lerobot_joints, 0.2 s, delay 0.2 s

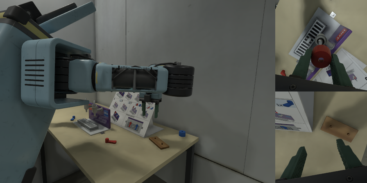R joints 113 71 -84 108 88 -90 44, 472 -394 143, 1 0 -100, -12 -99 0, 60. L joints 127 22 -83 89 97 -100 156, 527 82 256, 0 0 -100, 100 -3 0, 37. Torso joints 378. Base. Camera -263 -608 376, 92 36 -14, 37 -93 1
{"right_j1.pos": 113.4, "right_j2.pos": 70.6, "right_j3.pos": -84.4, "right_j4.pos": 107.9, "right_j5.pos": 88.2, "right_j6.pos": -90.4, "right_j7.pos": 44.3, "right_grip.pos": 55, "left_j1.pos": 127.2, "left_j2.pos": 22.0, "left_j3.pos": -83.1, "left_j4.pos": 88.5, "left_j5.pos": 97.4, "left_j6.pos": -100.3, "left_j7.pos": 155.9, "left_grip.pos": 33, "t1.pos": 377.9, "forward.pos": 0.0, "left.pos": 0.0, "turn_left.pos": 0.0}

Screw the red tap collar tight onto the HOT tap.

{"right_j1.pos": 113.8, "right_j2.pos": 67.0, "right_j3.pos": -88.2, "right_j4.pos": 84.2, "right_j5.pos": 88.1, "right_j6.pos": -86.0, "right_j7.pos": 19.2, "right_grip.pos": 55, "left_j1.pos": 127.8, "left_j2.pos": 22.2, "left_j3.pos": -83.5, "left_j4.pos": 88.6, "left_j5.pos": 98.0, "left_j6.pos": -100.1, "left_j7.pos": 158.5, "left_grip.pos": 22, "t1.pos": 376.4, "forward.pos": 0.0, "left.pos": 0.0, "turn_left.pos": 0.0}
